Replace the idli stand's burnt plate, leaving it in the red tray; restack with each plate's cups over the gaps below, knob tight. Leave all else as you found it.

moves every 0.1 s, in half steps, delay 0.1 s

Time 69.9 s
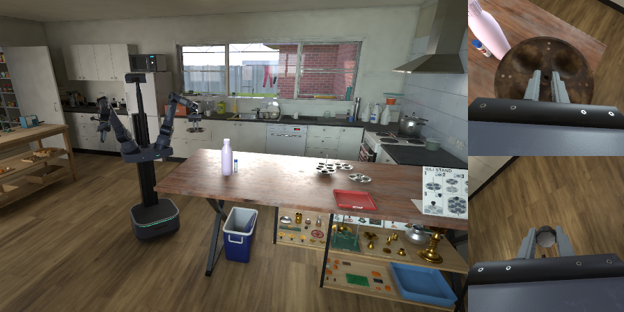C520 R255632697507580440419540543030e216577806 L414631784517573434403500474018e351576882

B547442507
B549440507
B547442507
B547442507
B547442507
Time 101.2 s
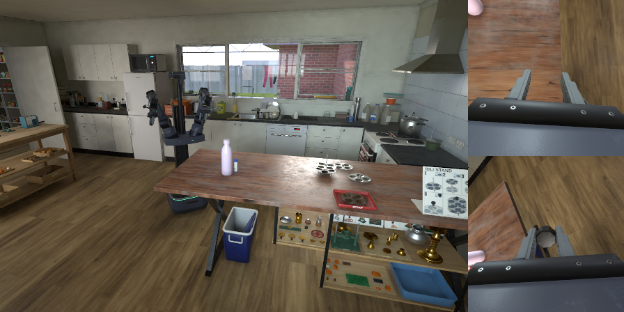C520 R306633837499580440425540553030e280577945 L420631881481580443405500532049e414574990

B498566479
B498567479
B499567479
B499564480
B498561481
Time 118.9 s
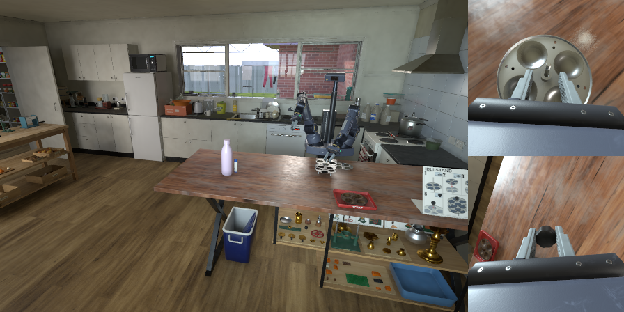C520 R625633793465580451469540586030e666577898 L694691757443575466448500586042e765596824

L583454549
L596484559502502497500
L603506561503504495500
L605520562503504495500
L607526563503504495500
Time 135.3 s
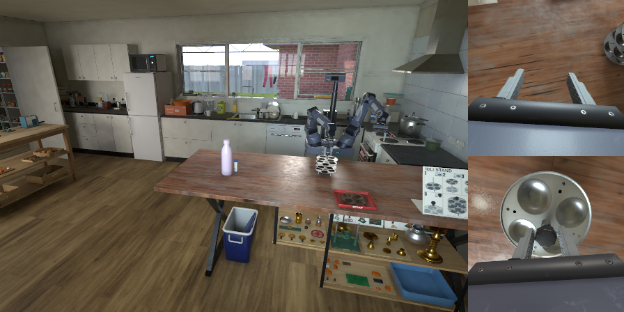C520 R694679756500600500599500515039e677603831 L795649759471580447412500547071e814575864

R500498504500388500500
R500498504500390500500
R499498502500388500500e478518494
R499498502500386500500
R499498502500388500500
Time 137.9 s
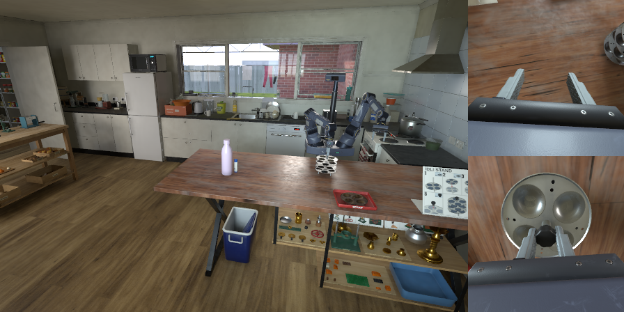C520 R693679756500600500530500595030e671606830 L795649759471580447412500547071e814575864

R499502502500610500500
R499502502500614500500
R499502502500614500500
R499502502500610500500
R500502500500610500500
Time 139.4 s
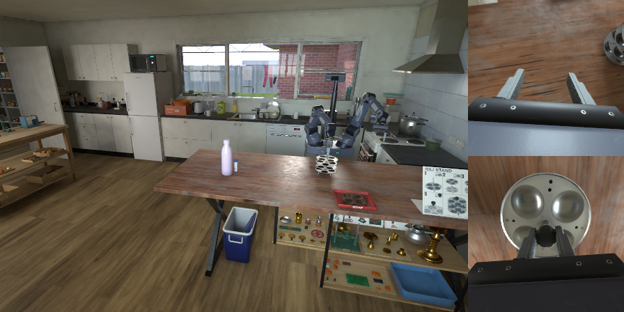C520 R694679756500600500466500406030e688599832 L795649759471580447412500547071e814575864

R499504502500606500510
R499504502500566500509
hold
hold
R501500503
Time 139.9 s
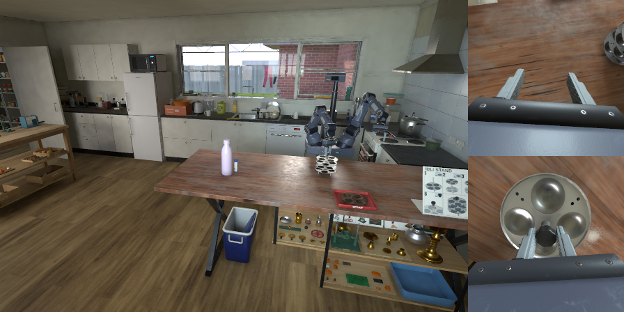C520 R693680756500600500413500451039e693599832 L795649759471580447412500547071e814575864

R501498503500500500500
R500498504500492500500
R500498504500452500500
R501498503500410500500
R499498502500392500500
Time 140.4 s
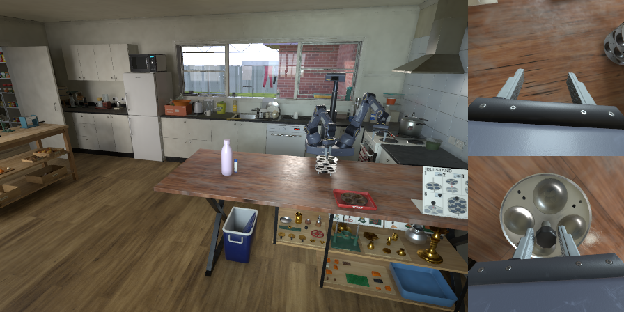C520 R694680756500600500421500438039e692599832 L795649759471580447412500547071e814575864

R499498502500390500500
R498498503500390500500
R499498502500386500500
R499498502500386500500e468510495
R499498502500388500500
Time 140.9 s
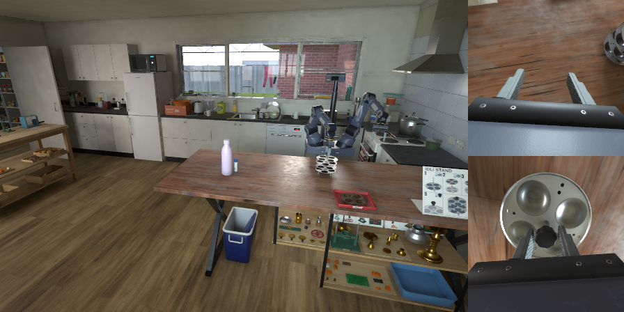C520 R694680756500600500513500401039e686600831 L795649759471580447412500547071e814575864

R498498503500388500500
R501500503500386500500
R501500503500386500500
R501500503500388500500
R501498503500390500500
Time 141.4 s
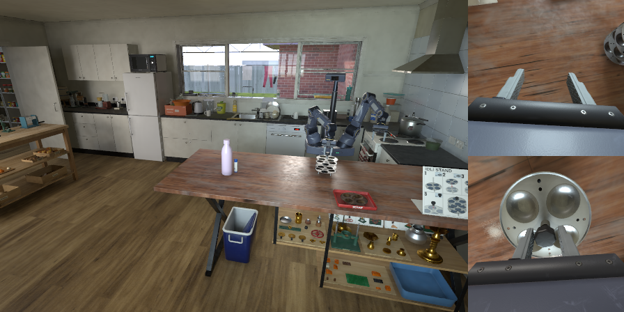C520 R694680756500600500593500463039e679602831 L795649759471580447412500547071e814575864

R498498503500388500500
R499498502500386500500
R501500503500388500500
R501498503500388500500
R499498502500386500500
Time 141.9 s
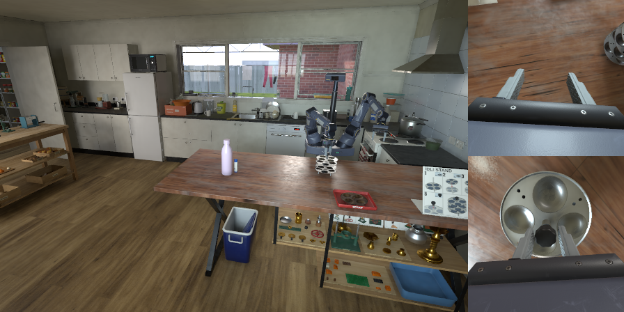C520 R694680756500600500578500562039e673604830 L795649759471580447412500547071e814575864

R499498502500386500500
R501498503500388500500e480518495
R501498503500388500500
R499500502500388500500
R499500502500388500500
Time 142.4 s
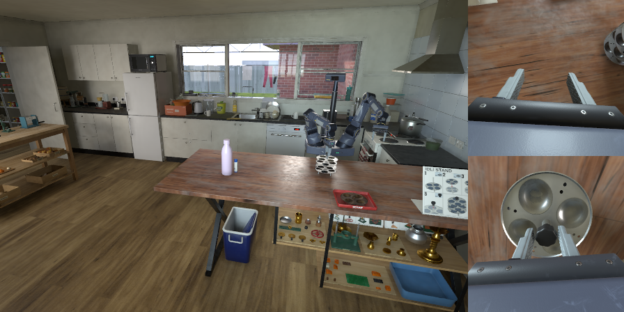C520 R694679756500600500483500599039e668608829 L795649759471580447412500547071e814575864

R501498503498386499500
R500498504498388499500
R498498503500396500461
R499498502500436500500
R499500502500478500500
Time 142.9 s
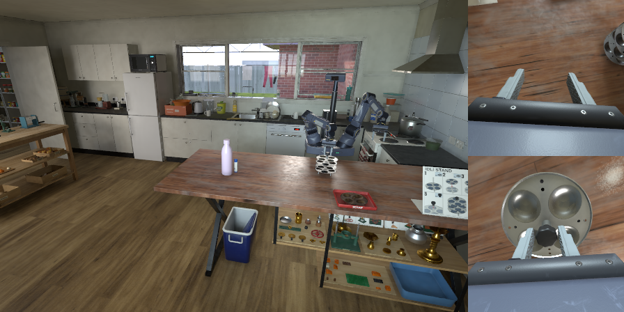C520 R694679756500600500407500536039e665612829 L795649759471580447412500547071e814575864

hold
hold
hold
R503500502500548500500e503502499
R503500502500594500500
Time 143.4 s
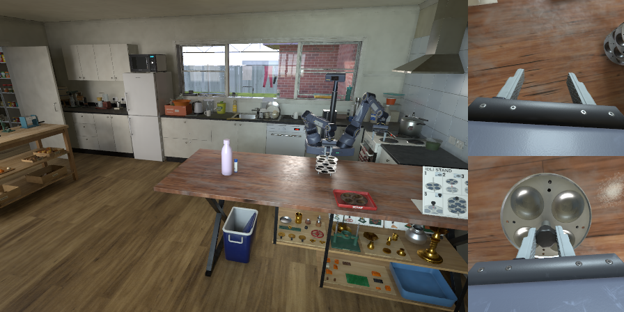C520 R693679756500600500405500530030e664612828 L795649759471580447412500547071e814575864

R502500504500612500500
R501500503500612500500
R502500501500614500500
R502500501500614500500
R502500501500614500500
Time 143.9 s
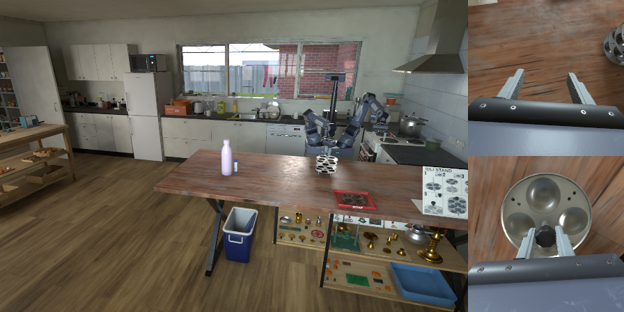C520 R694679756500600500478500598030e667609829 L795649759471580447412500547071e814575864

R501500503500612500500
R501500503500612500500
R501500503502614501500e517494498
R501500503502614501500
R501500503500614500500
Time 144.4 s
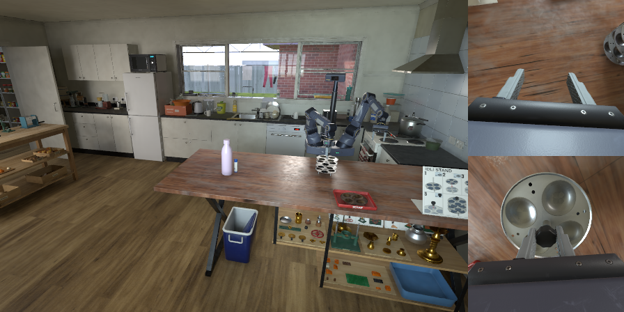C520 R694679756500600500574500568030e672605830 L795649759471580447412500547071e814575864

R499500502500614500500
R499502502500612500500
R499502502500614500500
R499502502500614500500
R499502502500614500500
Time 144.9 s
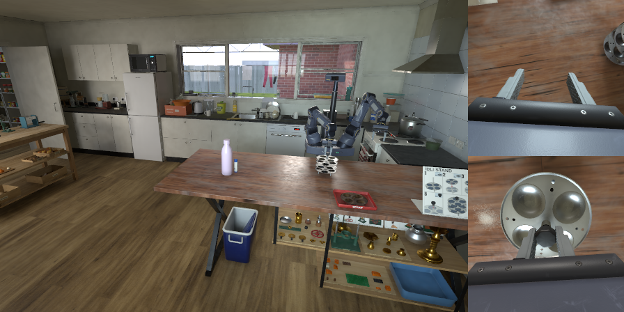C520 R694680756500600500595500468030e678602831 L795649759471580447412500547071e814575864

R499502502500612500500
R499502502500614500500
R499502502500614500500e519498499
R499502502500612500500
R499502502500612500500
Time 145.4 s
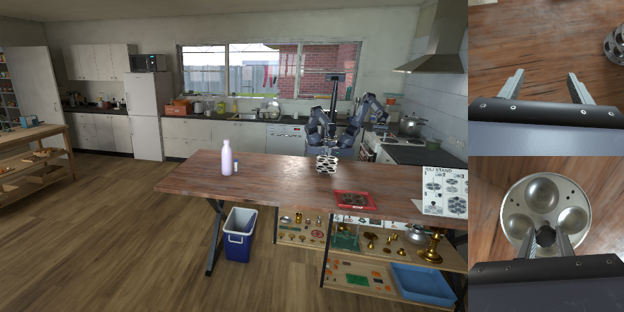C520 R694680756500600500519500402030e684600831 L795649759471580447412500547071e814575864

R499502502500614500500
R499502502500612500500
R499502502500614500500
R499502502500604500510
R499502502500566500509
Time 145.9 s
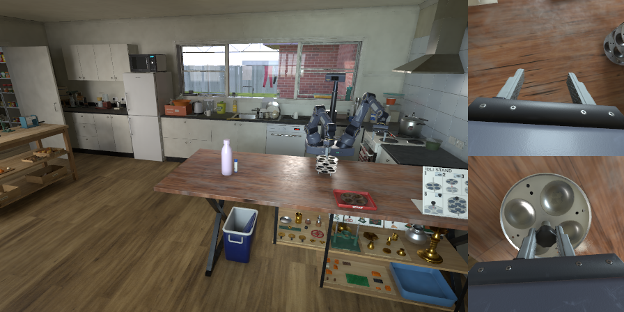C520 R694680756500600500424500435030e691599832 L795649759471580447412500547071e814575864

R499502502500524500500
hold
hold
hold
R500498504500490500500
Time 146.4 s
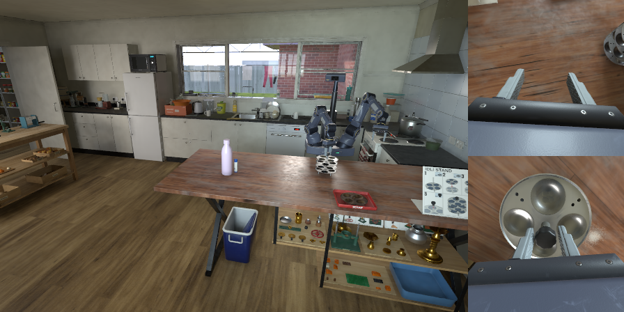C520 R694680756500600500413500451039e693599832 L795649759471580447412500547071e814575864

R500498504500452500500
R499498502500412500500
R499498502500392500500
R499498502500386500500
R498498503500388500500e469508498
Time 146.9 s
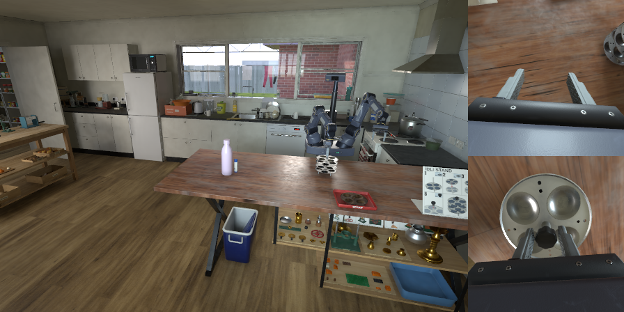C520 R694680756500600500462500408039e690599831 L795649759471580447412500547071e814575864

R498498503500390500500
R499498502500390500500
R501498503500388500500
R501498503500386500500
R499498502500388500500
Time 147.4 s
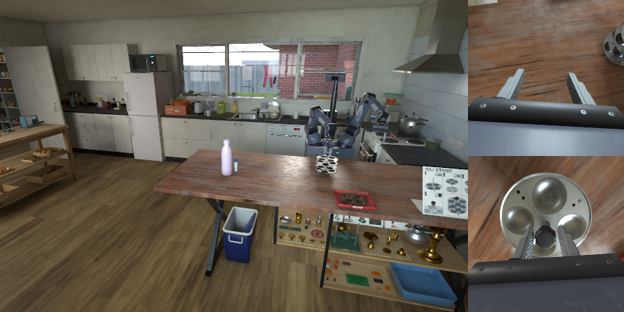C520 R694680756500600500562500421039e683601831 L795649759471580447412500547071e814575864

R499500502500388500500
R501500503500388500500
R499498502500388500500
R499498502500388500500
R498498503500386500500
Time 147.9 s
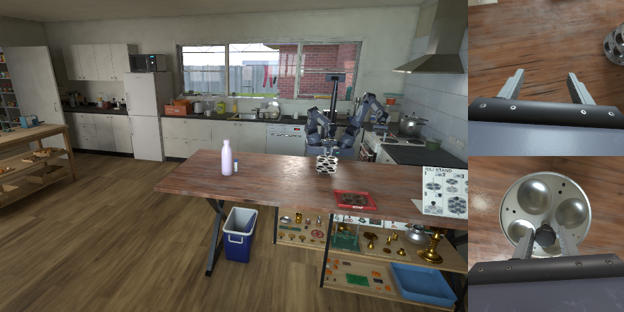C520 R694680756500600500599500514039e677603831 L795649759471580447412500547071e814575864

R500498504500386500500e475514495
R501498503500388500500
R499500502500390500500
R499498502500386500500
R501498503500386500500
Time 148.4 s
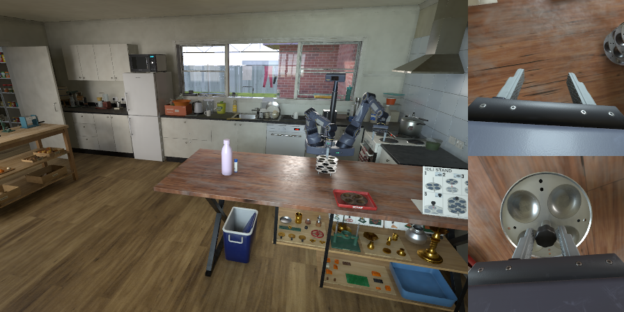C520 R694680756500600500536500593039e671606830 L795649759471580447412500547071e814575864

R501498503500386500500
R501498503500386500500
R499498502500386500500
R499498502500388500500
R499498502500388500500e482520494
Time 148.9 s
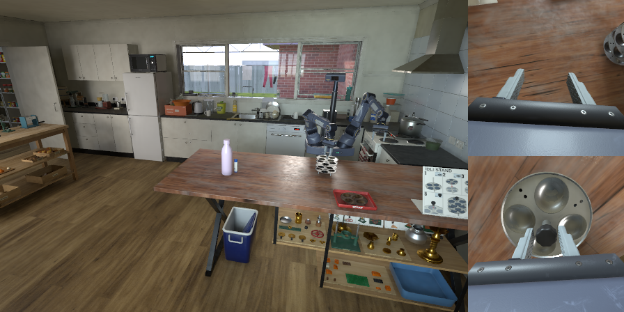C520 R694679756500600500436500577039e667609829 L795649759471580447412500547071e814575864

R501498503500396500461
R501500503498434499500
R501500503498476499500
R498498503500496500500
hold
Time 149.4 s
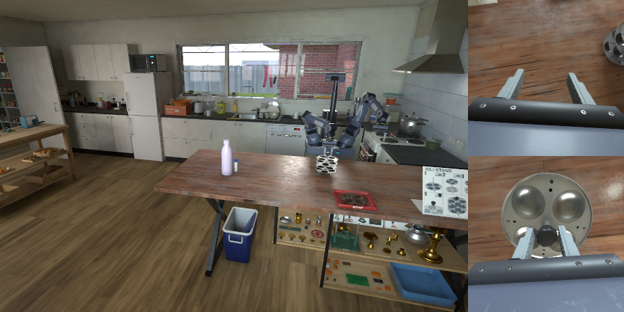C520 R694679756500600500403500526033e664612828 L795649759471580447412500547071e814575864

hold
hold
hold
R502498501500548500500
R502498501500594500500
R501498503500612500500
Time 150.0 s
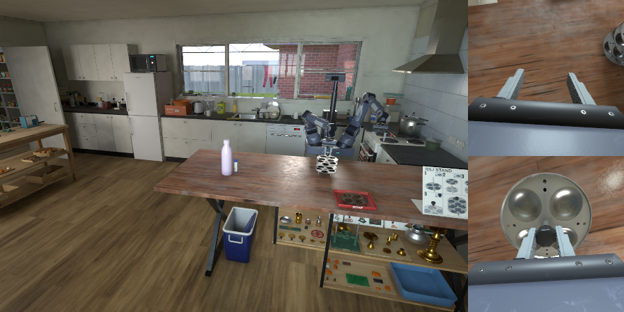C520 R694680756500600500413500549030e664612829 L795649759471580447412500547071e814575864

R501498503500612500500
R499500502500612500500
R499500502500612500500e514494499
R499500502500614500500
R501500503500612500500
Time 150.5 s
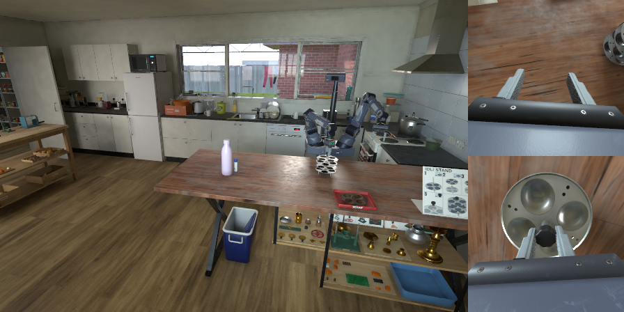C520 R694680756500600500500500600030e669608830 L795649759471580447412500547071e814575864

R501500503500610500500
R501500503500612500500
R501500503500614500500
R501500503500614500500
R501500503500612500500
